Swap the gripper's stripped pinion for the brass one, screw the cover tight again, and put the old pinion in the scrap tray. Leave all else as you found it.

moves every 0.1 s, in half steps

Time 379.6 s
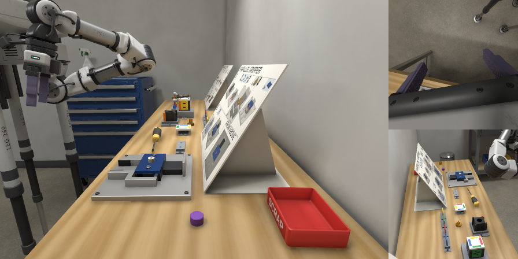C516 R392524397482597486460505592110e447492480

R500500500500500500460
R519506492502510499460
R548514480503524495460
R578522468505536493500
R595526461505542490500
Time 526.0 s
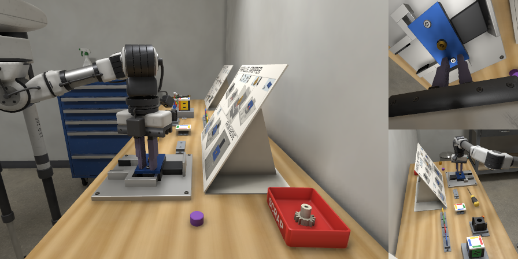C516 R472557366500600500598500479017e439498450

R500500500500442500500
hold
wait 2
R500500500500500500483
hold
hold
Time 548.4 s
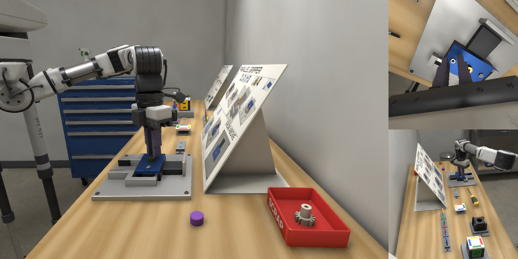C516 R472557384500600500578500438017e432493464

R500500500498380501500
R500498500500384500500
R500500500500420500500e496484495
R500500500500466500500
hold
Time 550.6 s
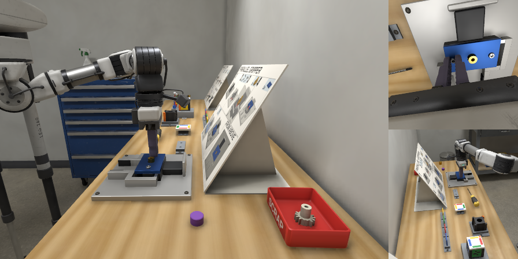C516 R472557384500600500499500400009e433498465

R500500500500618500500
R500500500499618498500
R500500500499620498500
R501500502500620497500
R501500502502620499500
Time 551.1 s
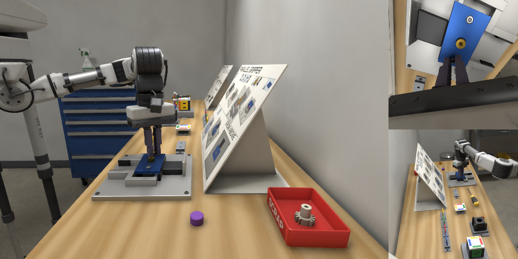C516 R472557384500600500411500455009e434504466

R501500502502620499500
R500500500502620499500
R500500500502618499500
R501500502502618499500
R501500502500620500500
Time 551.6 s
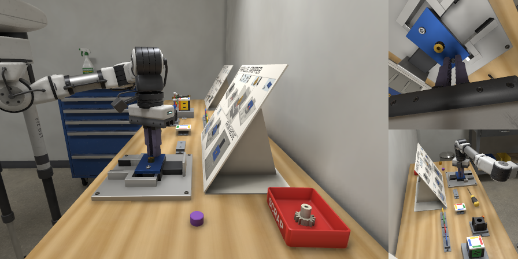C516 R472557384500600500419500558009e435508465

R501500502500620500500
R501500502500620497500
R501500502500620497500
R501500502502618499500e501518502
R501500502502618499500
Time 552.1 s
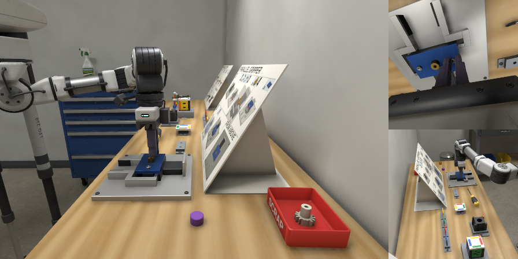C516 R472557384500600500514500599009e435512465

R501500502502620499500
R501500502502616499500
R501500502502580499500
R501500502500534497500
hold
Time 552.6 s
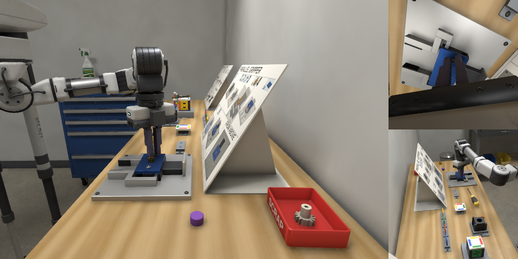C516 R472557384500600500580500560009e436514465

R501500502500500500500
hold
R501500502500498500510
R501500502500498500508
hold
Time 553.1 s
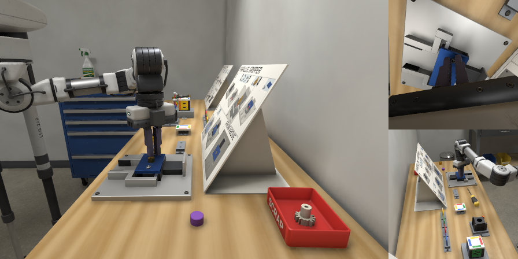C516 R472557384500600500581500559014e436514465

hold
R500500500500496500500
R500500500500460500500
R500500500500414500500
R500500500500388500500
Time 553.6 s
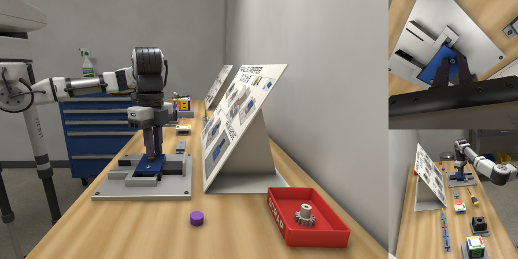C516 R472557384500600500560500580017e435513465

R500500500500382503500
R500500500500380503500e498492501
R499500498498380501500
R499500498500382500500
R500498500500382500500
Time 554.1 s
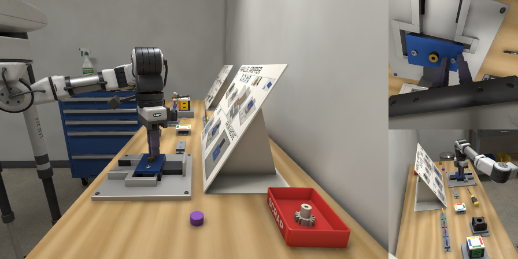C516 R472557384500600500457500590017e435509465

R500500500498380501500e498492501
R500500500498380501500
R500500500498380501500
R500498500498380501500
R500500500498380501500
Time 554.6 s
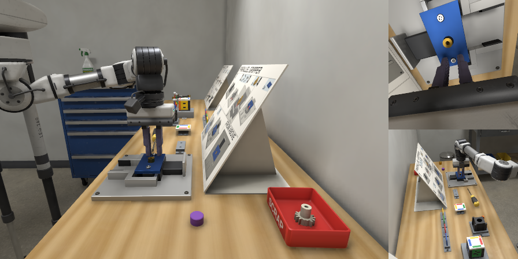C516 R472557384500600500400500503017e434506466

R500500500500382500500
R500500500501382502500
R499498498498380501500e497486500
R500500500498380501500
R500500500498380501500
